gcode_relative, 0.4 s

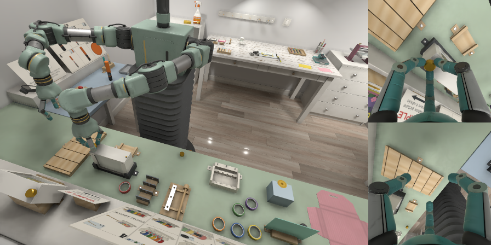R 473 -351 189, 4 -1 -100, -100 1 -4, 85, tips 0 -51 147, 44 25 147, -43 25 146. L 560 -117 137, 0 0 -100, -97 24 0, 21, tips 0 19 147, 16 -9 147, -16 -9 146. Base. Camera 911 359 742, -71 -17 -68, -29 95 6

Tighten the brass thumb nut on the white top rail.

T2 G91 G1 X-0.1 Y-0.8 Z-0.2 A0.0 B0.0 C36.7 S30.3
T2 M100 (thumb) 0.0 3.9 0.4
T2 M100 (index) 5.4 -2.8 0.8
T2 M100 (middle) -5.7 -2.8 0.5
